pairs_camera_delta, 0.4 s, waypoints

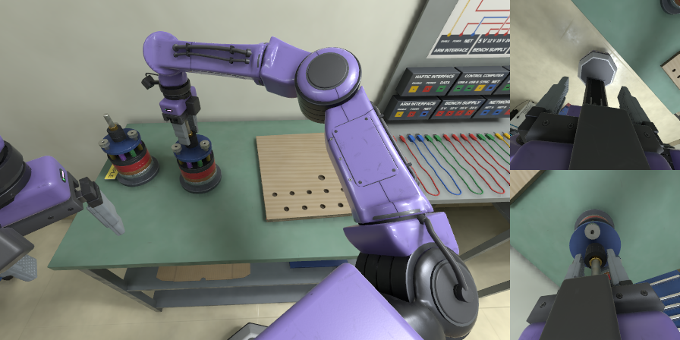R -185 -100 620, 0 66 75, -26 72 -64, 45. L -239 97 293, 0 66 75, 82 -42 37, 94. Base. Head -34 49. Camera 590, 0 -66 -75

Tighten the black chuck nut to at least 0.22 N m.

R: position x=+0 y=+0 z=+0 rotation rx=+0.0 ry=+8.5 rz=+9.7 grip=-18 | L: position x=+0 y=+0 z=+0 | base forward=+0 left=+0 turn_left=+0.0
